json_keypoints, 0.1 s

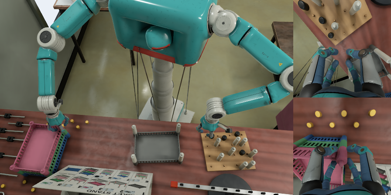R 554 -344 120, 12 -5 -99, 46 89 1, 35, tips 0 -24 123, 24 0 123, 0 24 123, -24 0 123. L 288 349 153, 0 0 -100, 84 55 0, 31, tips 0 23 123, 22 0 123, 0 -22 123, -22 0 123. Base. Camera 788 326 1168, -46 -27 -85, -42 91 -6
{"right": {"points": [540.0, -338.5, 238.9, 541.3, -368.5, 119.5, 566.4, -319.5, 120.2], "thumb": [0.0, -24.3, 123.3], "index": [24.3, 0.0, 122.9], "middle": [0.0, 24.2, 123.1], "ring": [-24.3, 0.0, 122.9]}, "left": {"points": [287.4, 349.8, 272.8, 308.8, 363.3, 152.8, 266.4, 335.3, 152.8], "thumb": [0.0, 22.5, 123.1], "index": [22.0, 0.0, 123.0], "middle": [0.0, -21.8, 122.6], "ring": [-22.2, 0.0, 122.8]}, "base": [0.0, 0.0, 0.000]}

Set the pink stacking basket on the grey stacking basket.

{"right": {"points": [540.1, -338.3, 239.3, 541.5, -368.2, 119.9, 566.5, -319.5, 120.6], "thumb": [0.0, -24.4, 123.3], "index": [24.7, 0.0, 123.4], "middle": [0.0, 24.3, 123.3], "ring": [-24.7, 0.0, 123.4]}, "left": {"points": [282.8, 397.6, 257.5, 304.5, 410.2, 137.5, 261.2, 383.8, 137.6], "thumb": [0.0, 22.6, 122.7], "index": [22.0, 0.0, 123.1], "middle": [0.0, -21.2, 122.6], "ring": [-22.5, 0.0, 122.9]}}
